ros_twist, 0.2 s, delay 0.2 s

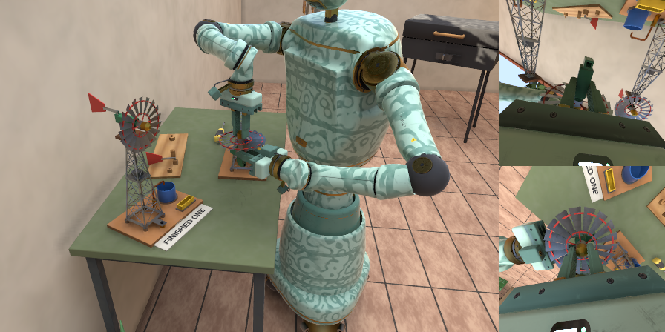R 418 69 257, 1 0 -100, 41 -91 0, 21. L 415 77 197, 35 -94 -2, 94 35 0, 21. Base. Camera 860 940 729, -41 -76 -51, -88 47 0

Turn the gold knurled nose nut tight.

right_twist: {linear: {x: -0.001, y: 0.001, z: -0.003}, angular: {x: 0.01, y: 0.00, z: -2.23}}
right_gripper: {position: 0.000}
left_twist: {linear: {x: 0.000, y: 0.000, z: 0.000}, angular: {x: 0.00, y: 0.00, z: 0.00}}
left_gripper: {position: 0.000}
cmd_vel: {linear: {x: 0.000, y: 0.000}, angular: {z: 0.00}}
